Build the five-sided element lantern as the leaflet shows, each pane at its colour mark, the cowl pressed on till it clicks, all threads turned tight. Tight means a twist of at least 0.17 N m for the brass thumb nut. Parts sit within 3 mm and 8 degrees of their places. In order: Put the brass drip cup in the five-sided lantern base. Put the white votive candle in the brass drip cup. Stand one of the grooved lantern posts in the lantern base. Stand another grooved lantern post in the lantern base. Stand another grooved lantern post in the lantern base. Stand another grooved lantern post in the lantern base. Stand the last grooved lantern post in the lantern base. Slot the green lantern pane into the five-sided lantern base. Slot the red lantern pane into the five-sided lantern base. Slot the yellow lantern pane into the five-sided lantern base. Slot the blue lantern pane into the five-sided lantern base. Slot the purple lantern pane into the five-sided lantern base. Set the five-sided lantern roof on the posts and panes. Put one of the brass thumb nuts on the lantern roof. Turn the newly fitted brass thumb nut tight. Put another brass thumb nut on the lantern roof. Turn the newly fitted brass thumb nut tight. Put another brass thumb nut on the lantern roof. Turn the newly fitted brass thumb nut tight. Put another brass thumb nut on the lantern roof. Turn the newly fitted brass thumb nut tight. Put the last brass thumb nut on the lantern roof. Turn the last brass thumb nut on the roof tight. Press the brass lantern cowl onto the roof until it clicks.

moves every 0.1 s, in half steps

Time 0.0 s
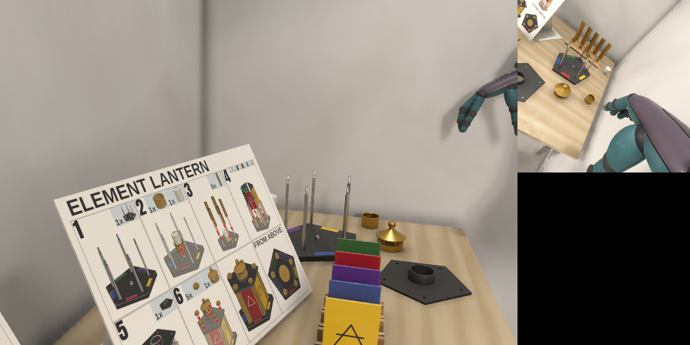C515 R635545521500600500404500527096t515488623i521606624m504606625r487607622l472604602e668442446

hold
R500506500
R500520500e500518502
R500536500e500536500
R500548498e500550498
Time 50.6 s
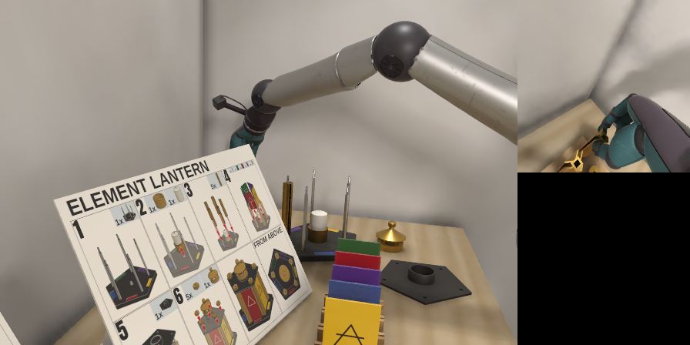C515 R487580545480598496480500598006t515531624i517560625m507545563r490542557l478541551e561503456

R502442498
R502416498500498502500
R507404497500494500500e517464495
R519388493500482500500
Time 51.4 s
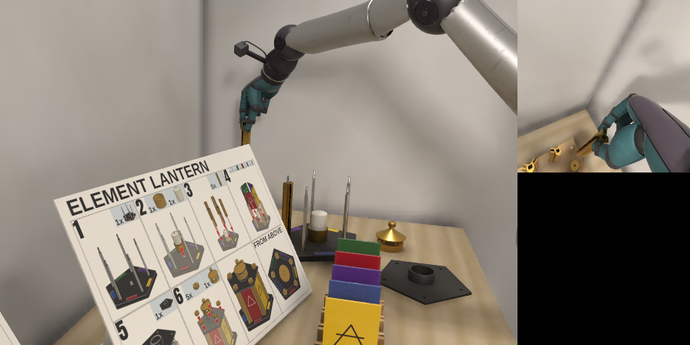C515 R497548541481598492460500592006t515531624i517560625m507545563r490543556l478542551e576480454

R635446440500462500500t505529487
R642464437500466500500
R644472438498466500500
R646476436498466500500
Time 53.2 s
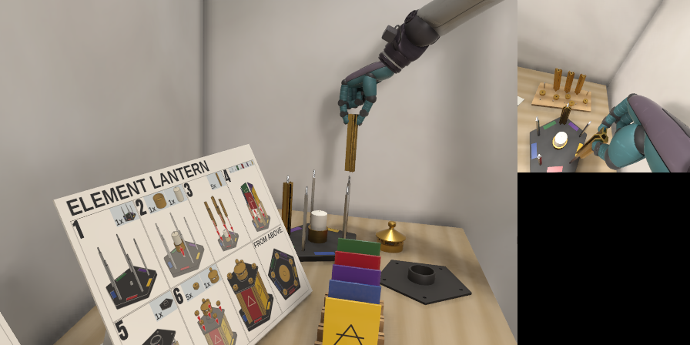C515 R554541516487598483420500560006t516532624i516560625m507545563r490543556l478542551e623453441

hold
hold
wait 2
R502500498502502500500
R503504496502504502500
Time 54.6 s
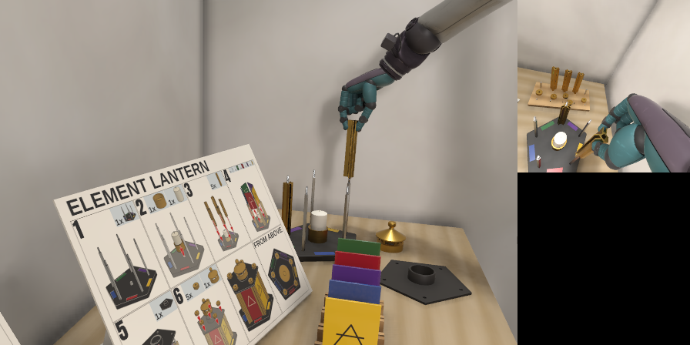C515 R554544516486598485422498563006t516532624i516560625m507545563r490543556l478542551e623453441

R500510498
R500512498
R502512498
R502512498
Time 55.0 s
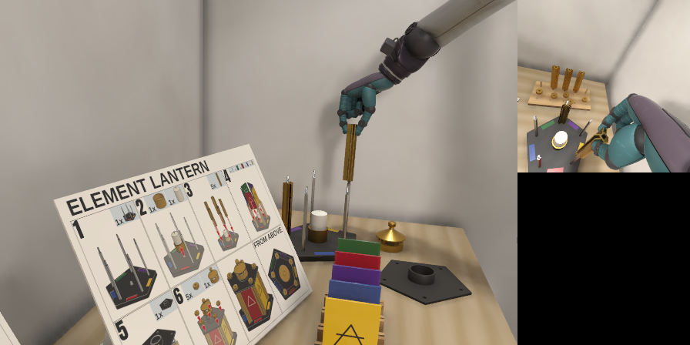C515 R554547516485598485423498563006t516532624i516560625m507545563r490543556l478542551e623454442

R502512498
R500512498
R500512498
R500510498
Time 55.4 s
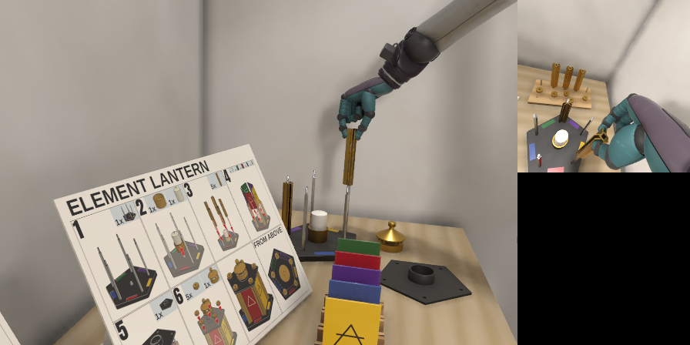C515 R554549515486598485423498563006t516532624i516560625m507545563r490543556l478542551e622454443

R502506498
hold
Rt505528488
hold
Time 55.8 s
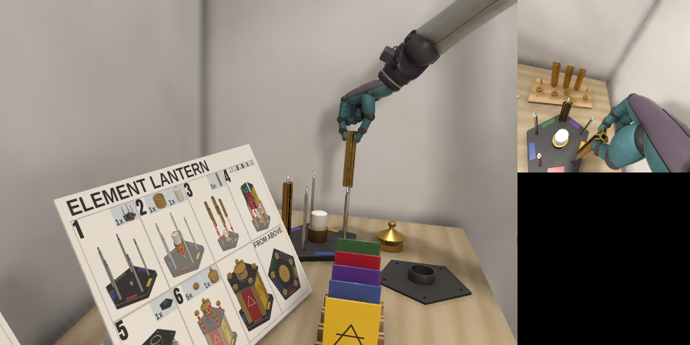C515 R554550515486598485423498563006t516532624i516560625m507545563r490543556l478542551e622454443

hold
R500524498
R500550498
R502572498
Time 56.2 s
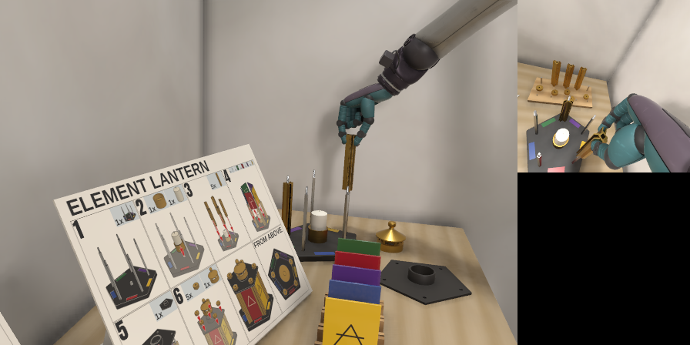C515 R554552515485598485422498563006t518531624i516560625m507545563r490543556l478542551e621455445

R502578500
R502580500
R502582498
R502578498e487524557
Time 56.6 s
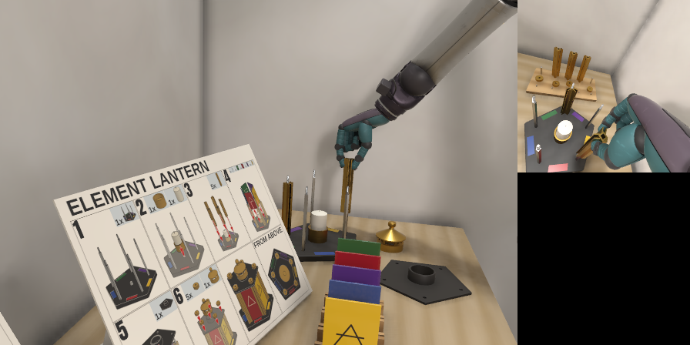C515 R554568516486598485422498563006t518531624i516560625m507545563r490543556l478542551e618458454

R502574498e489524555
R502558498
R502542498t502529488
R502522498
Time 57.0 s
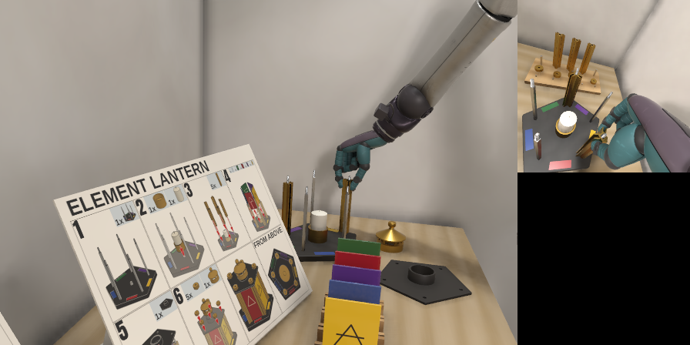C515 R554579516486598485422498563006t518532624i516560625m507545563r490543556l478542551e617462463

hold
hold
hold
Rt502522492i503478491
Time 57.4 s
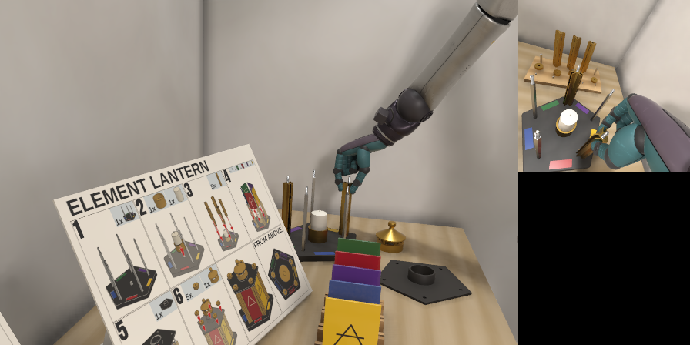C515 R554580515485598485423498563006t517532624i516560625m507545563r490543556l478542551e617462464

Rt501508498i501492498
Rt500499500i501501500
Rt500497500i501503500
R500500498t500495500i500504500
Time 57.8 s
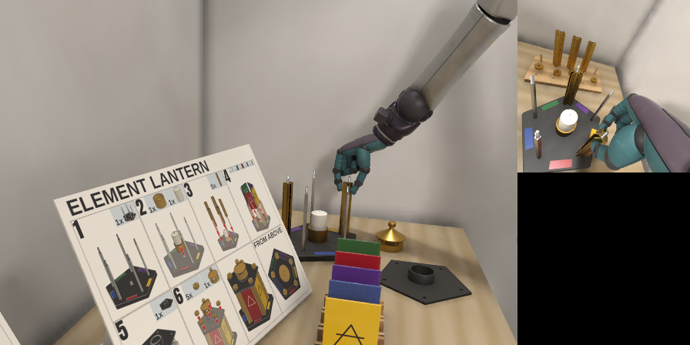C515 R554580515486598485423498563010t517529624i516563626m507545563r490543556l478542551e617462464

Rt499494500i499507500m500499505r500498503l501498503
Rt498496500i499505500m500498507r500499503l500499503
Rm500498508r500498506l500498505
Rm500500506r500499504l500499503
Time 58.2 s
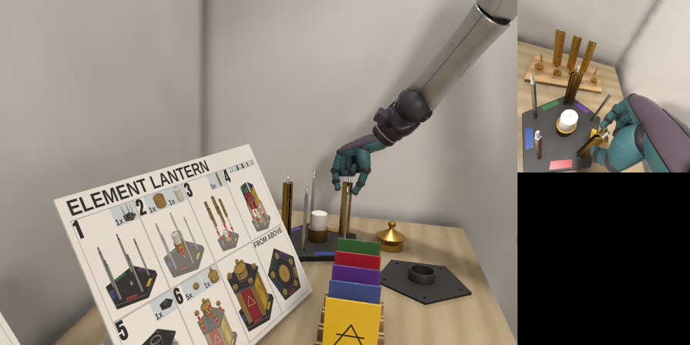C515 R554580515486598485423498563016t515524624i515569626m507543571r490541561l478540555e617462464

hold
Rr500500502l501500502
Rm499500502r500500502
Rr500500502
Rr500500502l500500502
hold
R502480498
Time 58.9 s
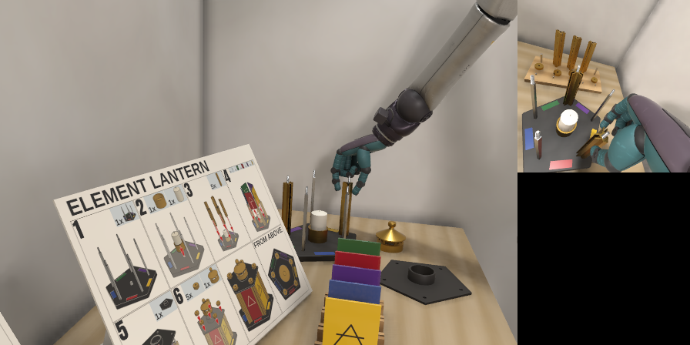C515 R554580515486598485423498563017t515524624i515569626m506543574r490541565l478539559e617462464

R502448498
R488420498504490499500
R466410495509472495500
R429426489516450490500
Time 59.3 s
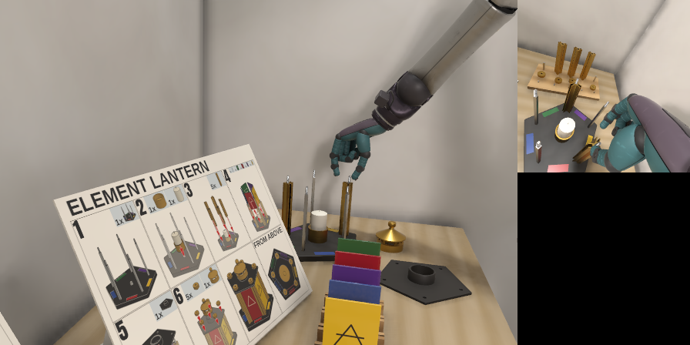C515 R553571515486598486421498561017t515524624i515569626m506543574r490541566l478540559e617459456

R391452485523430485500
R359476482529418486500
R345490479532414491500
R342498477533416497500
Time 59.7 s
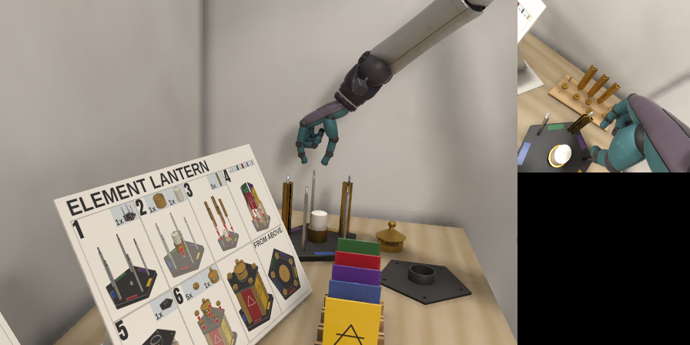C515 R530563513499600499401499516017t515524624i515569626m506543574r490541566l478540559e607462458

R342500475532416501500
R344502475532416505500
R346502477531416509500
R352508478530416513500e417586548
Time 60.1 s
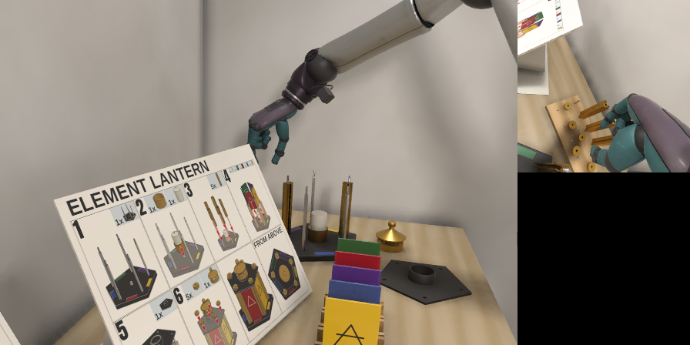C515 R506564510495599514404499472017t515524624i515569626m506543574r490541566l478540559e594473467

R361514482528418517500e418596546
R387520484523426518500e429596541
R421526489518440517500e450584537
R457524493512460512500
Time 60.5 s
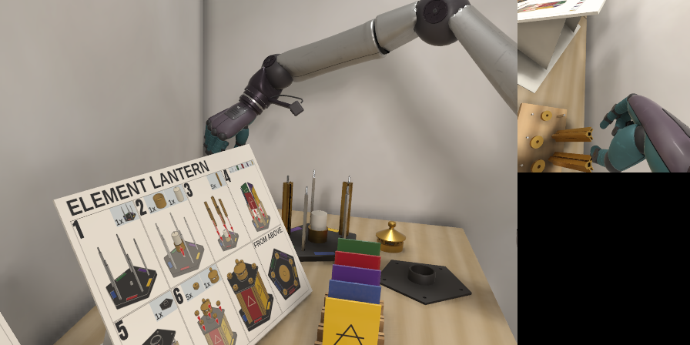C515 R482566507478595523428500431017t515524624i515569626m506543574r490541566l478540559e581489474

R482516497
R494506499
R500500500500498502500
hold
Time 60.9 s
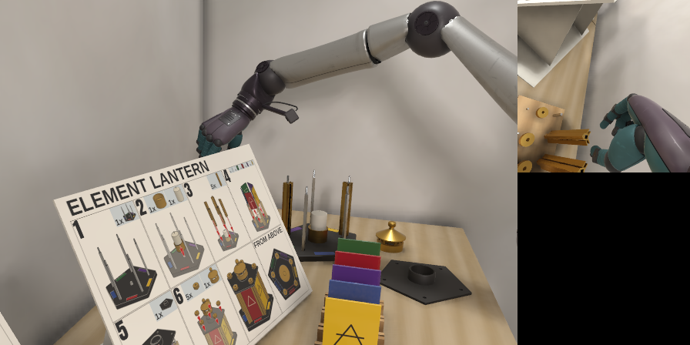C515 R478569507471593524438500422017t515524624i515569626m506543574r490541566l478540559e579493475

hold
R503520496
R503542494
R503556494
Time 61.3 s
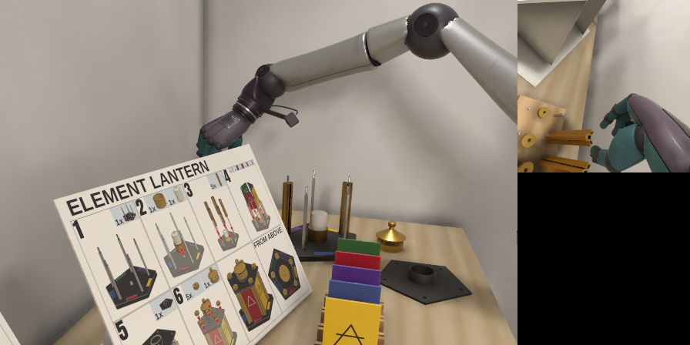C515 R478572507471593523438500422017t515524624i515569626m506543574r490541566l478540559e579494476

R501552496
R502534498
R502518498
hold
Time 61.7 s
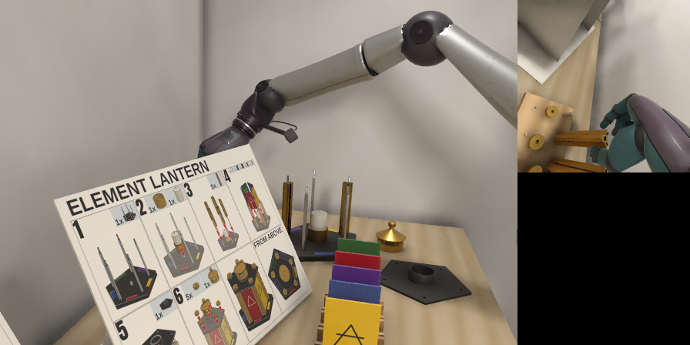C515 R478580506470593523438500422017t515524624i515569626m506543574r490541566l478540559e578497478

Rt500504501i500494500
hold
Rt500505500i500494500
Rt500506500i500494500
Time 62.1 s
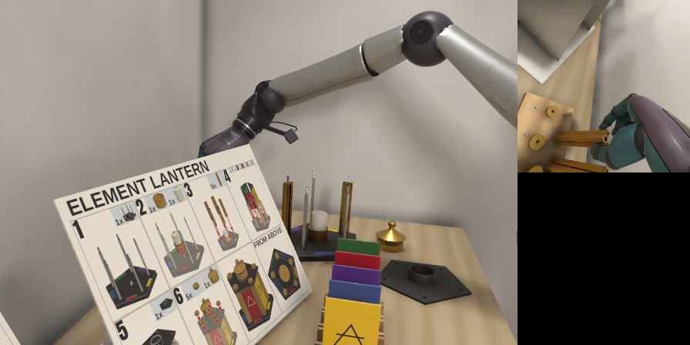C515 R478580506470593523438500422010t515528625i516564626m506543574r490541566l478540559e578497478

Ri500493500
Rt500505499i501493498
Rt501516494i503482493m500500497r500500498l501500498
Rt503528488i505473487r500500497
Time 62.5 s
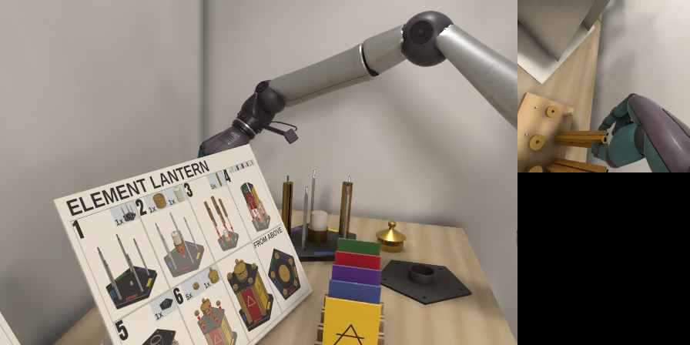C515 R478580506470593523438500422007t515530625i516560626m506544574r490541565l479540559e578497478

Rt502524491i504479491m500500497r500500497l501500497
Rt501517494i502485494m500500497r500500497
Rt501518494i501482493m500500497r500500497l500500498
Rt502520493i502479491m501500497r500500497l500500498
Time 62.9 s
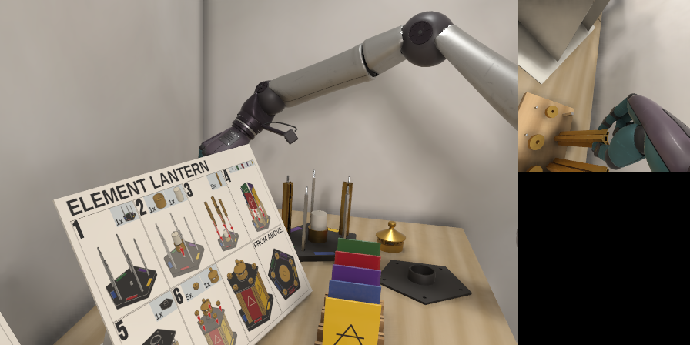C515 R478580506470593523438500422006t515531624i515560625m506544569r490541561l479540556e578497478

Rm500500497r500500497l500500498
Rt502521492i504479491m500500497l500501498
Rt502522492i504479491m500500497r500501497l500501498
hold
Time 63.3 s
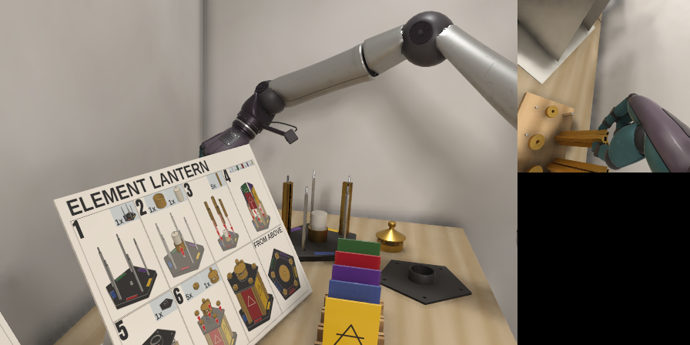C515 R478580506470593523438500422006t516531624i516560625m506544566r490541558l479540553e578497478

Rt502523491i503477490m500500497l500501498
R502496498i503477490m500501498r499501499
Rt502526490i499474488l500501499
Rt503530488i494472486r500502499
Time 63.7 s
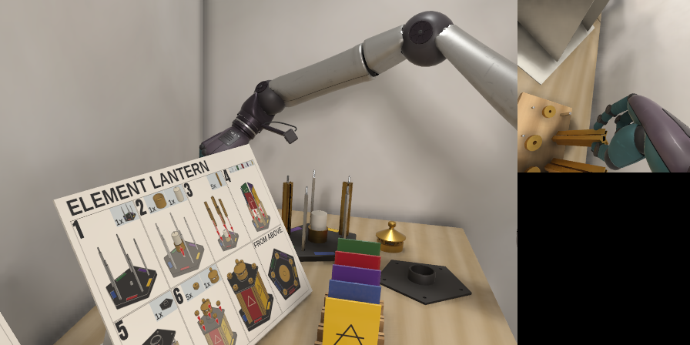C515 R477580506470593523438499422006t516530624i526559626m506544563r490542556l478541551e578497478

hold
Rt505530488
Ri505472487
hold
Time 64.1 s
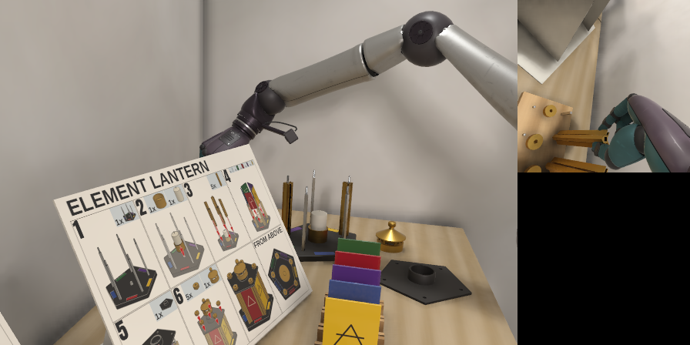C515 R478580506471593523438500422006t516531624i516560625m506545563r490543556l478542551e578497478

R502482498
R502454498
R505428497500502500500
R509410495500506500500
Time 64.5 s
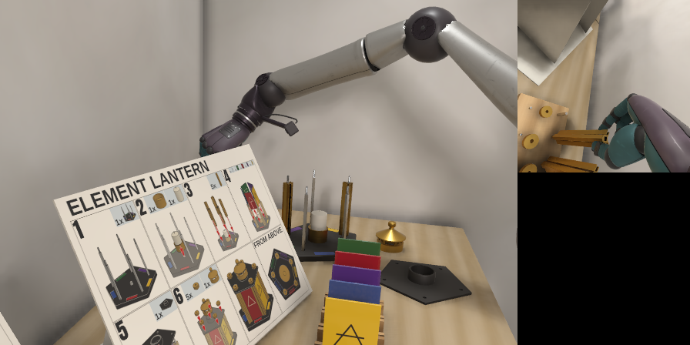C515 R478576506471593523438500422006t516531624i516560625m507545563r490543556l478542551e579494477

R530408487500522500500
R563408476500544500500
R594410466500566500500
R615416462500584500500
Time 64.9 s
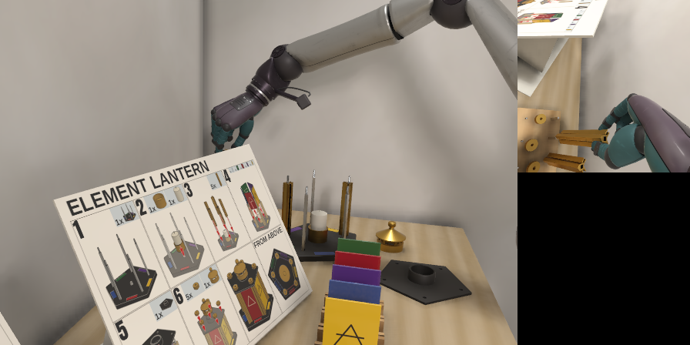C515 R486558503477593529422500437006t517531624i516560625m507545563r490543556l478542551e589477467

R615428462500592500500
R600442467500588500500
R583450473500582500500
R568458478500578500500
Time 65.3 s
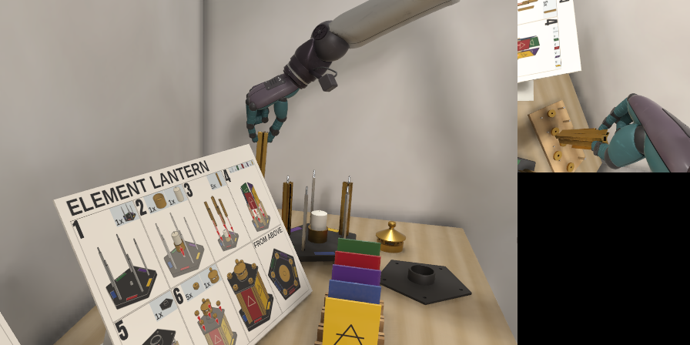C515 R505548498494593537401500485006t517531624i516560625m507545563r490543556l478542551e602460444

R560460481500576500500
R553464484500574498500e502490397
R551466486500576498500t502529488e497498404
R551468488502582498500e486508409
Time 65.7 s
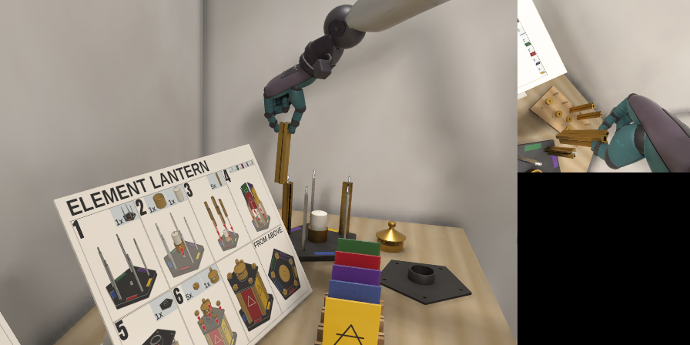C515 R514543495509593535403500524006t517531624i516560625m507545563r490543556l478542551e604457425

R548472489502586498500e472518406
R546480489504590499500e453530412
R538488492504588499500
R525500496505574497500
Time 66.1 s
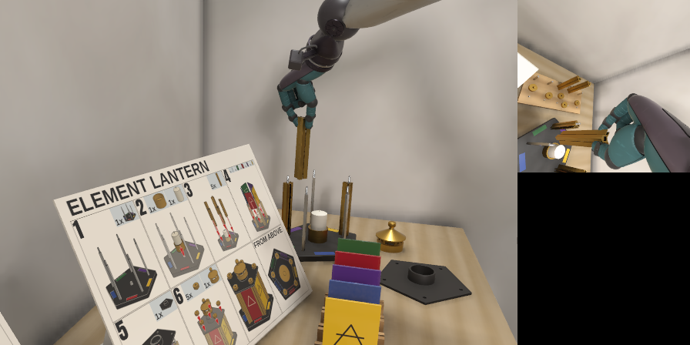C515 R524539492525593526427500568006t516531624i516560625m507545563r490543556l478542551e598460410

R512506498503554496500
R506506501503532496500
hold
hold
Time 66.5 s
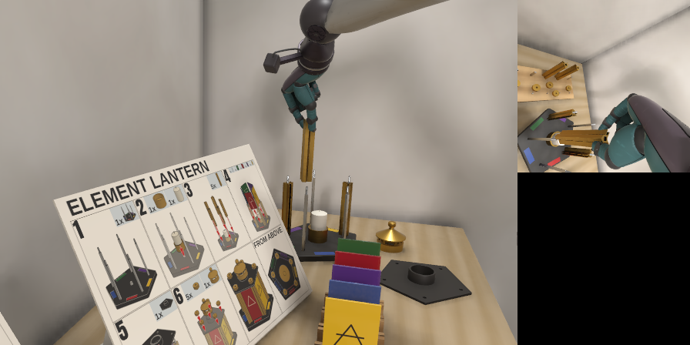C515 R526540492533593518452500588006t516531624i516560625m507545563r490543556l478542551e591465406

R502498500500500500500
hold
hold
R502500502498498500500
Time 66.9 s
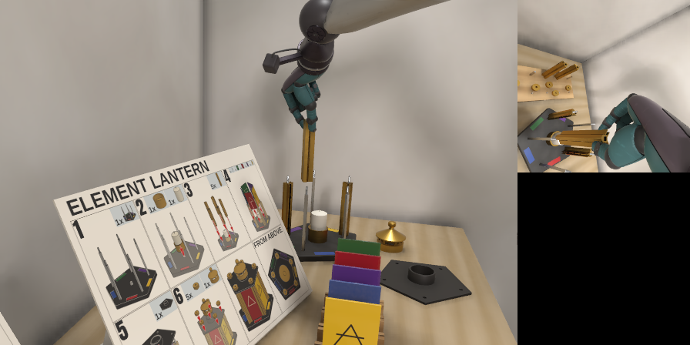C515 R526540492533593518452500588006t516531624i516560625m507545563r490543556l478542551e591465406

R502504502496494497500
R502508502494492497500
R502508502494492497500
R502508500496494499500
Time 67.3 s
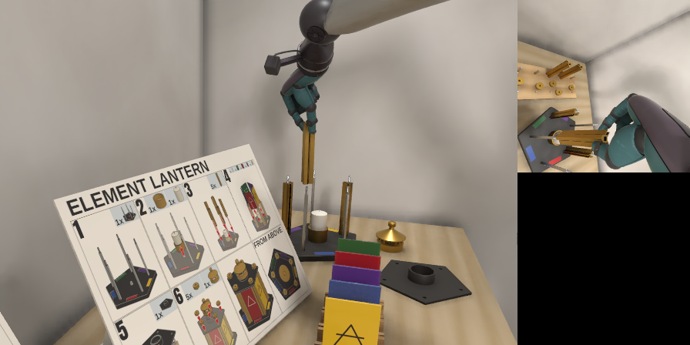C515 R526542492533593517449502586006t516531624i516560625m507545563r490543556l478542551e591465407

R502508500
R504508501
R504508501
R504510503
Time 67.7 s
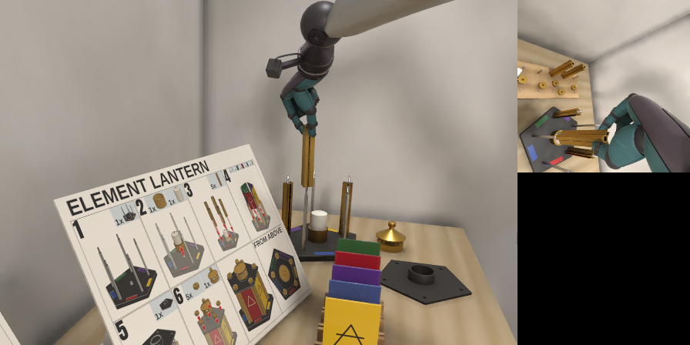C515 R526543492533593517447503585006t516532624i516560625m507545563r490543556l478542551e591465408

R504512503
R502498500
hold
hold
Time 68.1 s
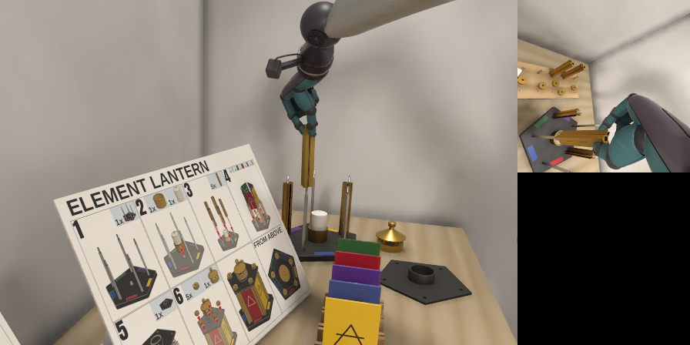C515 R526543492533593517447503585006t515532624i515560625m507545563r490543556l478542551e591465408

R504498501
hold
hold
R502490500
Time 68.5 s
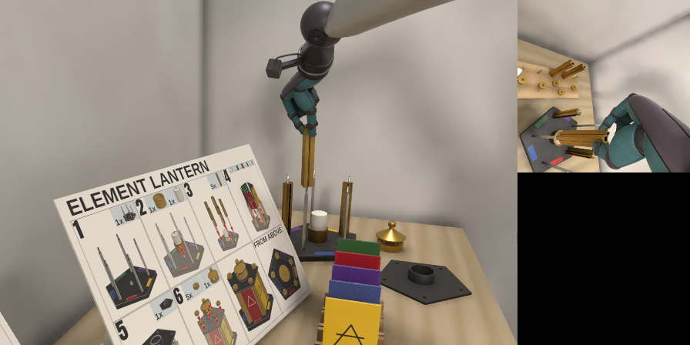C515 R526543492533593517447503585006t515532624i515560625m507545563r490543556l478542551e591465408

R502482500
hold
R504488503
hold
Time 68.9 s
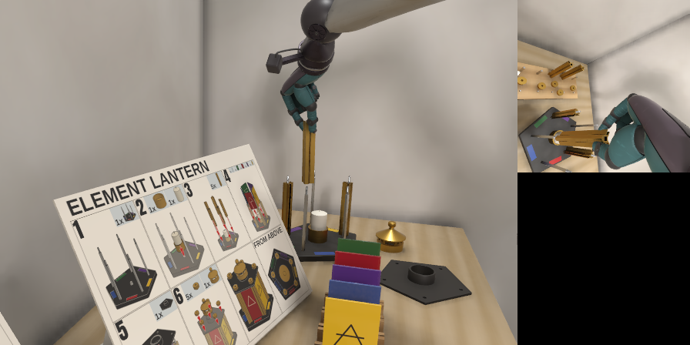C515 R526541492533593517447503585006t515532624i515560625m507545563r490543556l478542551e592464408

hold
R502498500
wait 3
R502500502
hold
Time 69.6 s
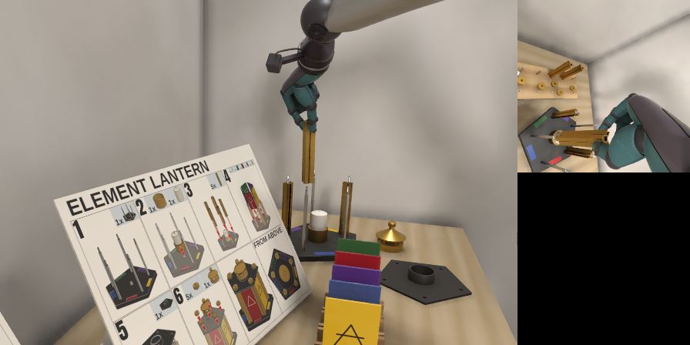C515 R526541492533593517447503585006t515532624i515560625m507545563r490543556l478542551e592464408

hold
hold
hold
R506502501502502500500
R506506501504504501500
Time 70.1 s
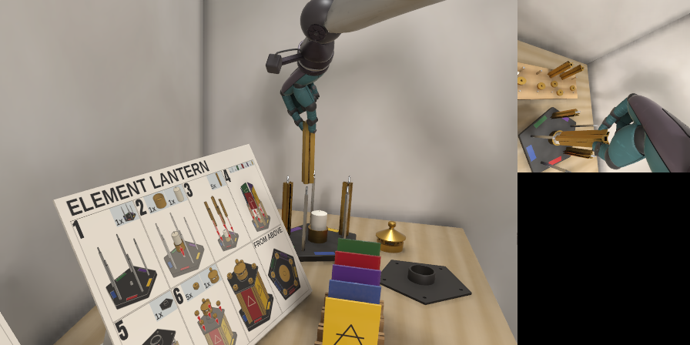C515 R526542492533593517448503585006t515532624i515560625m507545563r490543556l478542551e591464408

R506508501
R504508501
R504508501500502502500
R504510501
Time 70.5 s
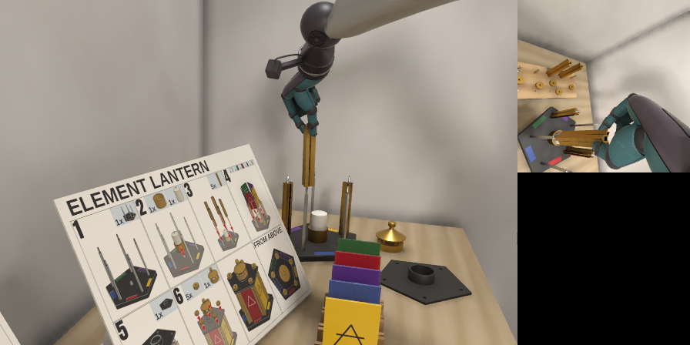C515 R526543492533593518449502586006t515532624i515560625m507545563r490543556l478542551e591465407

R504510501
R504510503500500500500
R504512503
R504512503
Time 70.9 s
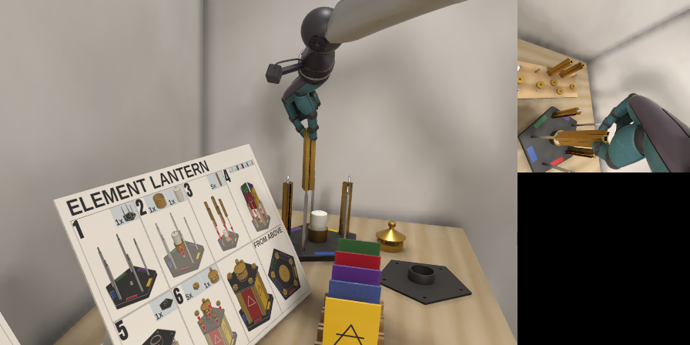C515 R527545492533593518449502586006t515532624i516560625m507545563r490543556l478542551e590466407

R504512503
R504512503
R504512501
R504512501
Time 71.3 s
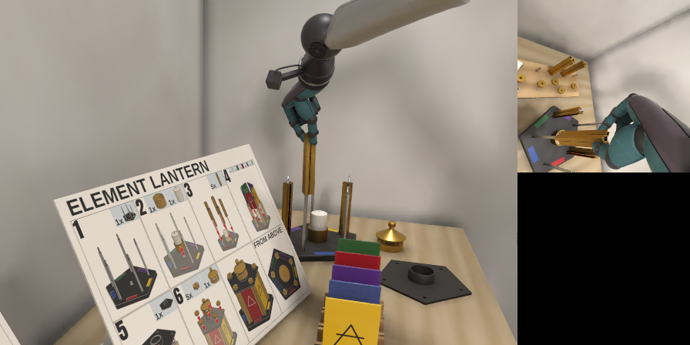C515 R527548492533593518449502586006t515532624i516560625m507545563r490543556l478542551e589466406

R504512501
R504510503
R504506503
hold
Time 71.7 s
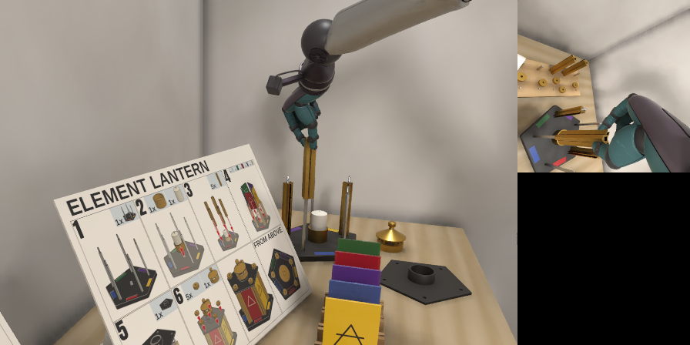C515 R527550492533593518449502586006t515532624i516560625m507545563r490543556l478542551e588467406

hold
hold
R502524500
R502550500
R504572501
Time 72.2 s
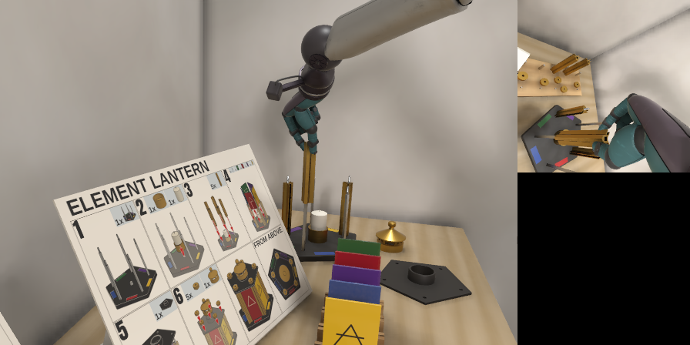C515 R527554492533593518449502586006t515532624i516560625m507545563r490543556l478542551e586468406

R504578501
R504580501
R502578500
R502576502
